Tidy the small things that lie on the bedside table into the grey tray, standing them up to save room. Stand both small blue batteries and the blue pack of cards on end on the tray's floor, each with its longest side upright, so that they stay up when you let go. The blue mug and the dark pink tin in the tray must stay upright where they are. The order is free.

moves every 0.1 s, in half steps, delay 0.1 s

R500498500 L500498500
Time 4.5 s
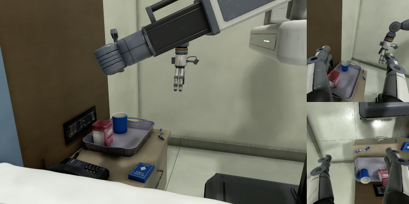C517 R534554520501600500473500404126t500425646i512574647m488574647e554483509 L475513451500507600599488501126t500575645i512426647m488426647e498498390

R500502500 L500502500
R501512498e500514500 L503510499e501512498
R503524499e501526498 L503524499e502526501
R502538501e500538500 L502538501e500540500
R500544500e499546502 L500546500e500546500
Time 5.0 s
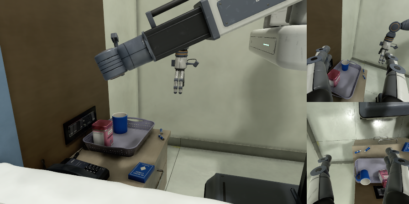C517 R535559520501600500473500404126t500425646i512574647m488574647e554488509 L475518451500507600599488501126t500575645i512426647m488426647e498503390

R500544500e500546500 L500544500e500546500
R501536498e500540500 L501536498e500538500
R503538499e500542500 L503538499e500540500
R503542499e500544500 L503542499e500544500
R500546500e500548500 L500544500e498546499
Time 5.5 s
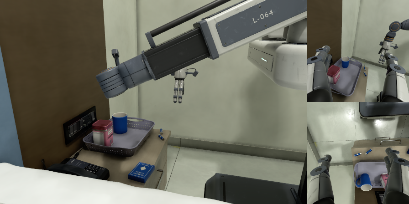C517 R535569520501600500473500404126t500425646i512574647m488574647e554497509 L475529451500507600599488501126t500575645i512426647m488426647e498512390

R500544500e500546500 L500542500e500546500
R500538500e500542500 L500538500e500542500
R500542500e500544500 L503542499e500544500
R500544500e500546500 L503544499e500546500
R500546500e500548500 L500546500e500548500
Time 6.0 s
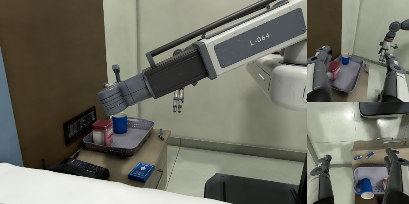C517 R534581520501600500473500404126t500425646i512574647m488574647e554509509 L475540451500507600599488501126t500575645i512426647m488426647e498524390

R503536499e503538499 L500536500e500540500
R503532499e503534499 L500532500e499536502
R502528501e503532499 L503526499e502532501
R500518500e500524500 L500518500e502522501
hold
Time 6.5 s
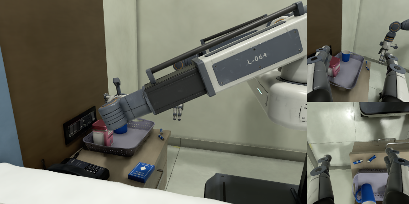C517 R535590520501600500473500404126t500425646i512574647m488574647e554519509 L475550451500507600599488501126t500575645i512426647m488426647e498534390

hold
R500500500 L503500499
hold
hold
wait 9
R490502478501508498500t500506500i500494500m500494500 L500490493499498502500
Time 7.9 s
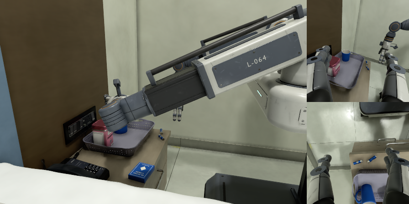C517 R534591520501600500473500404126t500425646i512574647m488574647e554520509 L475550451500507600599488501126t500575645i512426647m488426647e498535390

R476504452500516496500t500512500i500488500m500488500 L498480485
R459508422503526492500t500511500i500489500m500489500 L492458471493496503500
R449510404505536492500t500509499i500490499m500490499 L483438463486496503500
R445512392507544493500t500507500i500490500m500490500 L468414461478496505500
R443514387509548494500t500506500i500489500m500489500 L456402465469498504500
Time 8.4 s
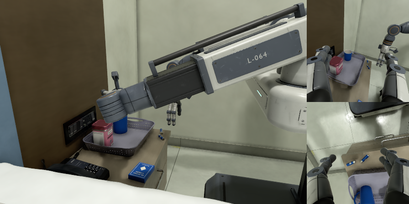C517 R527593506506600502457504410105t500438646i512560647m488560647e546522498 L473543446498512599599489504126t500575645i512426647m488426647e499526386

R443514387511550497500t500506500i500495500m500495500 L445396471465496504500
R442514386513552499500t500507500i500496500m500496500 L443400474466494502500
R442514388513554501500i500501500m500501500 L450418478471492501500
R442514388515556502500t500504501i500492500m500492500 L458440481478492501500
R444514390516558505500t500499500i500497500m500497500 L471462486487494501500
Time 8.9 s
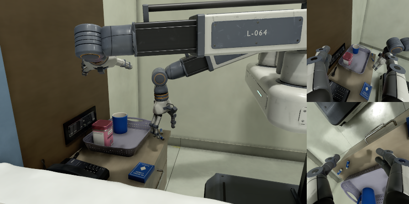C517 R513597478511599510423515438086t500448646i512551647m488551647e529526472 L460520438493539592599493510126t500575645i512426647m488426647e490495384

R444514390516560508500t500501500i500499500m500499500 L482478491494496501500
R447514392517562511500t500515499i500490500m500490500 L492490495
R446514393518562513500t500502500i500501500m500501500
R449516397518564513500t500506500i500495500m500495500
R450518403517564515500t500494500i500505500m500505500
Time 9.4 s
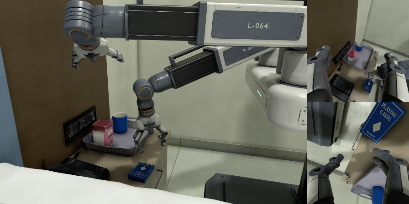C517 R499601450512597520402515487070t500456646i512543647m488543647e514532444 L455515435491545589599494513126t500575645i512426647m488426647e487488383

R458518417517558515500t500496499
R467516432515550514500
R478514456510538511500
R489512476505526508500
R496506491502512504500
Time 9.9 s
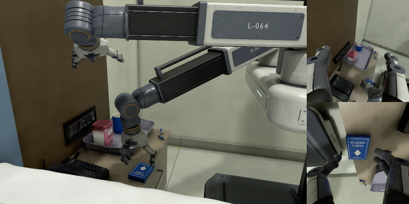C517 R489606430512595528406502535080t500451645i512548647m488548647e503538423 L456515435490544589599494513126t500575645i512426647m488426647e487488383

hold
hold
hold
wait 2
R502496501 L503496502
R502494501
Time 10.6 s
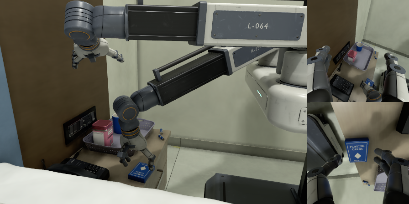C517 R488607429512595528408500540080t500451645i512548647m488548647e502539422 L456515435490544589599494513126t500575645i512426647m488426647e487488383

hold
L502496501
hold
R500500500
R502510501
R503522502500502500500
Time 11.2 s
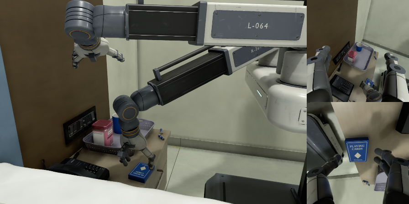C517 R488607429512595528408500540080t500451645i512548647m488548647e502539422 L456515436490544589599494513126t500575645i512426647m488426647e487488383

R505532503
R503536502500502500500
R503534502
R502526501
R502516501
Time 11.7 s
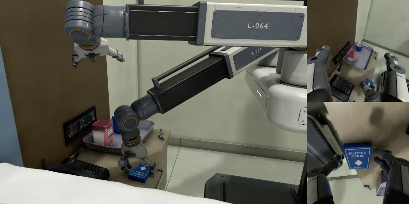C517 R489615430513595528409500541080t500451645i512548647m488548647e502546422 L456515436490544589599494513126t500575645i512426647m488426647e487488383

R500508500
R501504498
Ri500501500
hold
hold
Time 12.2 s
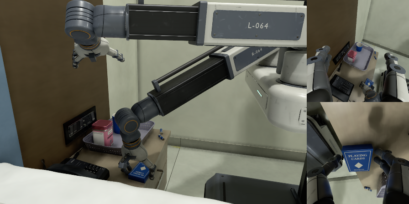C517 R489617430512595529409499541080t500451645i512548646m488548647e502547422 L456515436490544589599494513126t500575645i512426647m488426647e487488383

R500506500t500505499i500496499m500497499
R500508500t500510493i500488489m500489490
Rt500511489i500487487m500488488
R503504499t500506493i500493493m500495493
Rt500505499i500499502m500500502
Rt500509503i500496504m500495504
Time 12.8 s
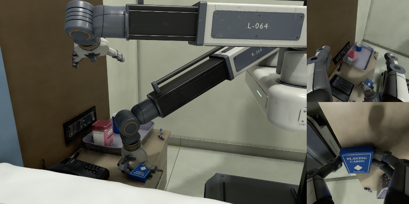C517 R489619430512595528409500541063t500459637i512538636m488539638e502549422 L456515436490544589599494513126t500575645i512426647m488426647e487488383

Rt500514501i500489501m500489501
Rt500515499i500487499m500486499
R502494501t500516496i500487497m500487497
R501482503498500503500
R500464504493500507500t500517495
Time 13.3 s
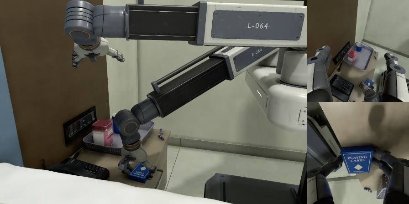C517 R489618430513595528409500541061t500460641i512538639m488538641e502549422 L456515436490544589599494513126t500575645i512426647m488426647e487488383

R499438513480500521500i500489497
R499420525465498533500
R496418537456498543500
R492428542453500549500
R489438547456504555500
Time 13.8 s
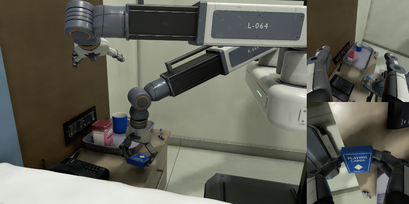C517 R488604434492599507409490541061t500460640i512538639m488538641e514533437 L456515436491544589599494513126t500575645i512426647m488426647e487488383

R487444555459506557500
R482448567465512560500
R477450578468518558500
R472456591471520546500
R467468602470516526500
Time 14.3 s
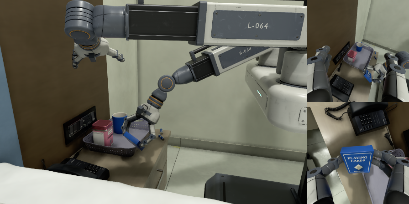C517 R482589448446581477425465556061t500461640i512538639m488538641e538529464 L456515436490544589599494513126t500575645i512426647m488426647e487488383

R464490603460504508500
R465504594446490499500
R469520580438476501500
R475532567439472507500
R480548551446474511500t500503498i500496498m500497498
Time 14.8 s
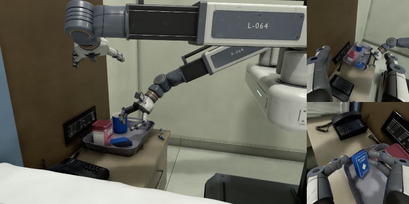C517 R473588472440558444426487566036t500475636i512528637m488528638e528543504 L456515436490544589599494513126t500575645i512426647m488426647e487488383

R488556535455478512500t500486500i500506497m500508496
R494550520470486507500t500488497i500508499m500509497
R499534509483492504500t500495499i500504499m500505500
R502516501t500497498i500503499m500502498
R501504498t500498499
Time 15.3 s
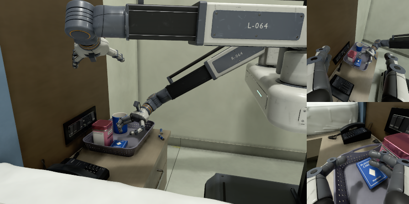C517 R470599478446535423418500557050t500466634i512533635m488533635e522563517 L456515436490545589599494513126t500575645i512426647m488426647e487488383

Rm500501498
R502496501500500500500t500498501i500504504m500504504
R505490508500502500500t500493509i500512513m500512513
R510480514502504497500t500482512i500518512m500518512
R512468522507510478500t500476510i500519507m500519507
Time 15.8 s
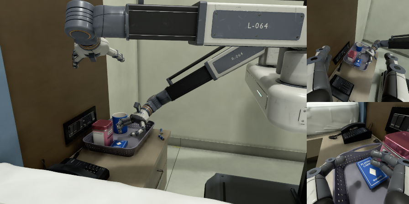C517 R471599479446534423418500557060t500462636i512539639m488539639e522563518 L456515436490545589599494513126t500575645i512426647m488426647e487488383

R514464527511514460500t500481504i500516502m500516502
R507472523515520446500
R500486514518526441500
R493496507520532442500t500499500
R491502504521534447500
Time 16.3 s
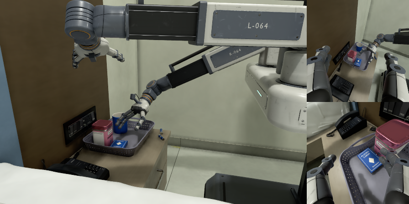C517 R473594484453559435430520569107t500437645i512562647m488561647e522545516 L456515436490544589599494513126t500575645i512426647m488426647e487488383

R490508501524538454500
R489512498525542459500
R490514494526546467500
R488518493527546472500
R488522493529548480500
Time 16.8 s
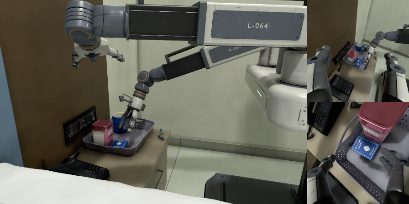C517 R470597485464587465468524592108t500437646i512562647m488562647e514534501 L456515436490545589599494513126t500575645i512426647m488426647e487488383

R487524494527548486500
R488524493523544493500
R491526492520538498500
R494522494515528502500
R496516495510518504500
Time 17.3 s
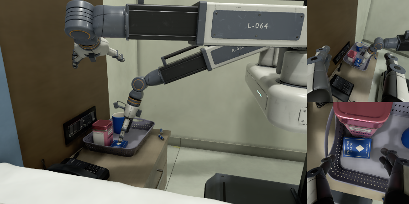C517 R467604485467594498507505600108t500437646i512562647m488562647e510536484 L456515436490545589599494513126t500575645i512426647m488426647e487488383

R498508499506510501500
hold
hold
hold
hold
R501510498
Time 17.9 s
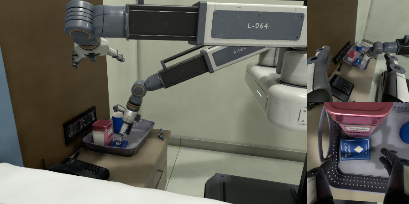C517 R467607484466594506516500599108t500437646i512562647m488562647e510539480 L456515436490544589599494513126t500575645i512426647m488426647e487488383

R501524498498502499500
R501530498
R500528500
R500518500
R501510498
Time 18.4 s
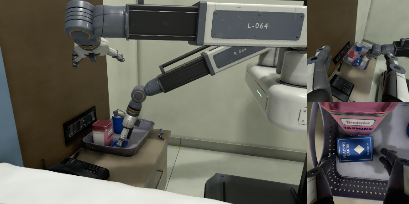C517 R467613484467594505517500599108t500437646i512562647m488562647e509543480 L456515436490544589599494513126t500575645i512426647m488426647e487488383

R501504498
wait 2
Rt500497500
Rt500503500i500496500m500496500
R501498503t500511500i500488500m500488500
R500500504m500488500
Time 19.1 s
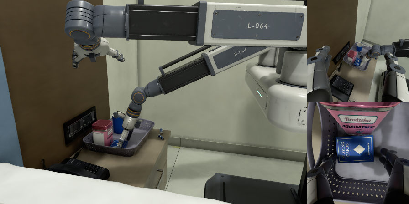C517 R467614484467594505517500599105t500439646i512561647m488561647e509545480 L456515436490544589599494513126t500575645i512426647m488426647e487488383

R500502507i500490500m500490500
R500504504t500496500i500495500m500501500
R500504504t500498500i500498500m500498500
R501504503t500507501i500495501m500493501
Rt500517500i500490500m500486500
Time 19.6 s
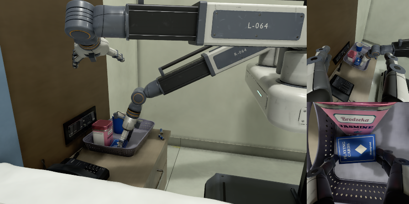C517 R466616485467594505517500599091t500443646i512550647m488552647e509546481 L456515436490544589599494513126t500575645i512426647m488426647e487488383

Rt500518500i500489500m500487500
R500498500t500521499i500485499m500484499
Rm500483499
Ri500485499
Rt500519499
R502498501
R505498503
R513498510
R521496523499504502500
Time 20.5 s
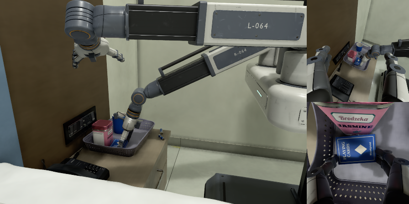C517 R467616485467594506517500599086t500445645i512549647m488549647e509546481 L456515436490544589599494513126t500575645i512426647m488426647e487488383

R529496537499506502500
R534496552500510500500
R534496559500510500500
R533498563500512500500
R530498561500510500500
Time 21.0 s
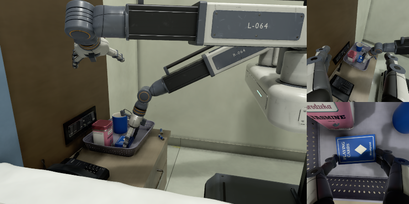C517 R474616497467594507523501597086t500445645i512549647m488549647e517546491 L456515436490544589599494513126t500575645i512426647m488426647e487488383

R524498555500508500500
R518498547500506500500
R511498531
R507500519
hold
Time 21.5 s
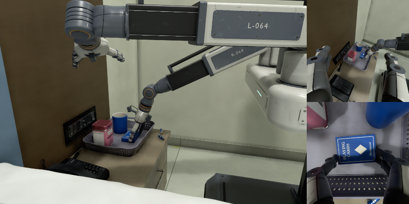C517 R479616508467594509529501596086t500445645i512548646m488549647e520546498 L456515436490544589599494513126t500575645i512426647m488426647e487488383

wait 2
Rt500515501i500490500m500489500
Rt500505500i500497500m500496500
Rt500499500i500501500m500501500
R500498500t500498500i500502500m500502500
Rt500497500i500503500m500503500
Rt500497500i500504500m500504500
Rt500495500i500509500m500510500
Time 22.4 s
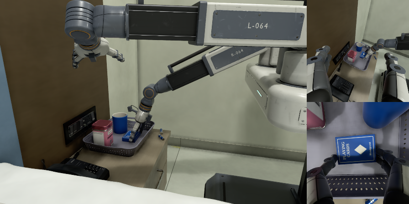C517 R479616509467594509529500596092t500442645i512551646m488551646e520546499 L456515436490544589599494513126t500575645i512426647m488426647e487488383

Rt500498500m500511500
Ri500505500m500509500
Rt500501500m500503500
R502496501m500498500
R502486501502500501500
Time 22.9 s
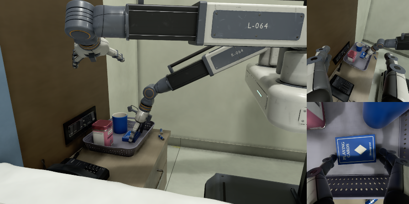C517 R479616509467594509529501596104t500439645i512559647m488562647e520546499 L456515436490544589599494513126t500575645i512426647m488426647e487488383

R500470500503496502500
R499444497509482501500
R499426497517466496500m500499500
R496424495522454490500
R494434491526446485500
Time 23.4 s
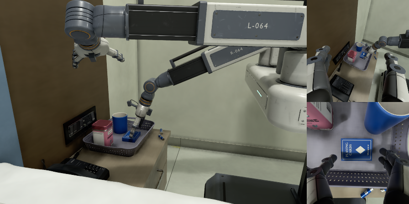C517 R479604509467594512513492599103t500439645i512559647m488559646e521535497 L456515436490544589599494513126t500575645i512426647m488426647e487488383

R490446489525442483500
R489454491524442480500
R488462493524442477500
R487470490525442475500
R487478490523442474500
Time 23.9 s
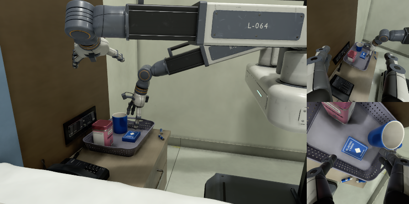C517 R476593507474595517466475591103t500439645i512559647m488559646e515526493 L456515436490544589599494513126t500575645i512426647m488426647e487488383

R489486491520442472500
R489496491519444469500
R489510491518446467500
R489530491514446462500
R492548495511450460500
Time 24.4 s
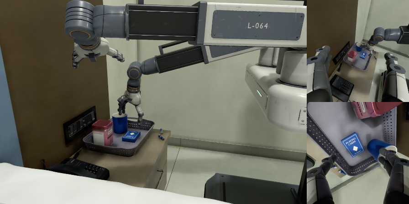C517 R474592505488596525421476556103t500439645i512559647m488559646e504525487 L456515436490544589599494513126t500575645i512426647m488426647e487488383

R494562499508460465500
R497566498505472473500
R499552497502484482500
R498532499501494491500
R502514501
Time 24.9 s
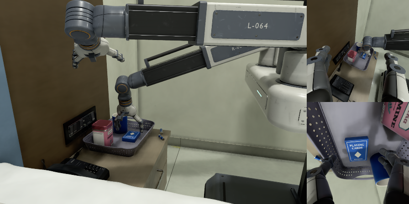C517 R472606504506595530404498527103t500439645i512559647m488559646e491538484 L456515436490545589599494513126t500575645i512426647m488426647e487488383

hold
R502496501500500500500
R500496500
R500498500t500504500i500496500m500495500
R500506500t500512500i500489500m500489500
